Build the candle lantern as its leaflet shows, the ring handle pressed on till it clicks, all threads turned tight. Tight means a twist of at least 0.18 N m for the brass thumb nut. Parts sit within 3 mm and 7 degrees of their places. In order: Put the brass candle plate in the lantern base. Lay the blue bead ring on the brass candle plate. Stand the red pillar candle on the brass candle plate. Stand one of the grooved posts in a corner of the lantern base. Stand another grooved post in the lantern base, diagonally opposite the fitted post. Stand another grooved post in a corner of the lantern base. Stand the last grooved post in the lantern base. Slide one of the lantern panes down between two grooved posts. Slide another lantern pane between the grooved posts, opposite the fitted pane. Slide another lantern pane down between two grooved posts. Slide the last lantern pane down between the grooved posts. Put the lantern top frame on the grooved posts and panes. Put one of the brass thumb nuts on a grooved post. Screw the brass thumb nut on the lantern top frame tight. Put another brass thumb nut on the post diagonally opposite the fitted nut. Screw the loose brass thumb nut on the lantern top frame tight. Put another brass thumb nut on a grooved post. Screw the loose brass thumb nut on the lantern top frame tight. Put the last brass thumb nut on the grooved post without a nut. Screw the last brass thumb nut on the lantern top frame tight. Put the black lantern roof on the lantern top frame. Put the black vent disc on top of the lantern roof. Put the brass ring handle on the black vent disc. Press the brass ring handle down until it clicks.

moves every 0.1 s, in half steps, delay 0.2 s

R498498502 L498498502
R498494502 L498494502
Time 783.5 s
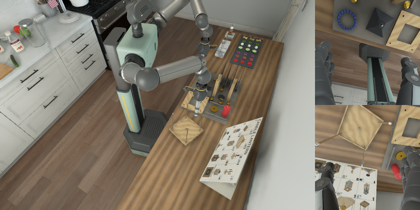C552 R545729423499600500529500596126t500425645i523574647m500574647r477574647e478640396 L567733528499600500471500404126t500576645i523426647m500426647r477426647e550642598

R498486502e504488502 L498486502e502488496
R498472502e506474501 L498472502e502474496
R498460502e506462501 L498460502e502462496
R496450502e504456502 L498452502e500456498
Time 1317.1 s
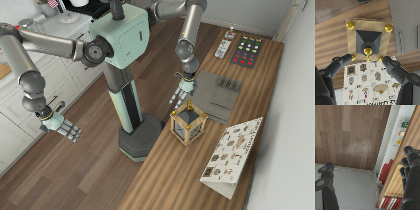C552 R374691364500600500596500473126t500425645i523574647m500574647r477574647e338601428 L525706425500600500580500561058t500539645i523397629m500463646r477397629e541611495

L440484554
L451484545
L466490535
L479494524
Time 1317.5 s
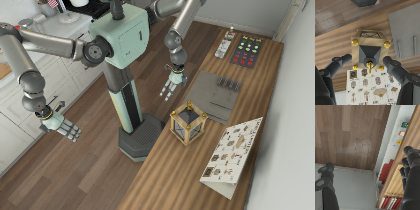C552 R374691364500600500596500473126t500425645i523574647m500574647r477574647e338601428 L513703435500600500580500561059t500539645i523397629m500462646r477397629e542607500

L491496513
hold
hold
hold
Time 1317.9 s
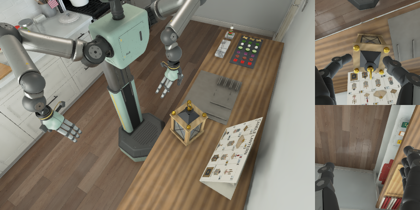C552 R374691364500600500596500473126t500425645i523574647m500574647r477574647e339601428 L510701438500600500580500561059t500539645i523397629m500462646r477397629e543606501

hold
hold
hold
hold
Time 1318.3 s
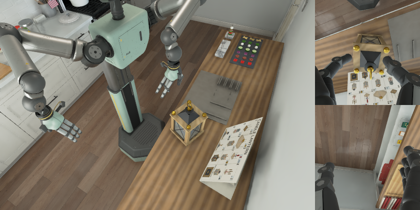C552 R374691364500600500596500473126t500425645i523574647m500574647r477574647e338601428 L509701438500600500580500561059t500539645i523397629m500462646r477397629e543606501

hold
hold
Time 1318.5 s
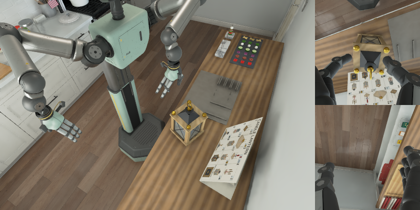C552 R374691364500600500596500473126t500425645i523574647m500574647r477574647e338601428 L510701438500600500580500561059t500539645i523397629m500462646r477397629e543606501

hold
hold
hold
L500498504
done
